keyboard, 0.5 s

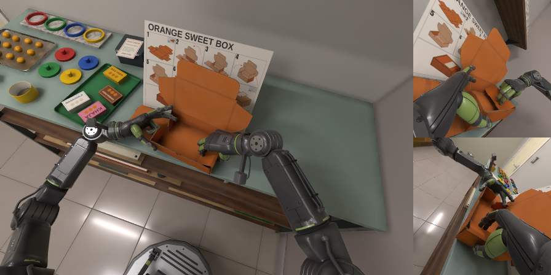R 58 600 243, -6 100 3, -90 -7 44, 42, tips 15 20 124, 24 77 125, 6 78 125, -10 40 65, -21 39 59. L -115 582 309, 87 12 -48, -49 21 -84, 96, tips 7 3 123, 27 -143 97, 0 -121 125, -10 -37 59, -21 -38 54. Base. Camera 1510, 6 89 46, 100 -6 0

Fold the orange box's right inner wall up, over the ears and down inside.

R> d2 f7 s1 k6 q1 l12 x15 thumb 0 4 -1 index 0 -4 0 middle 0 -4 0 ring 0 0 -1 little 0 0 -1
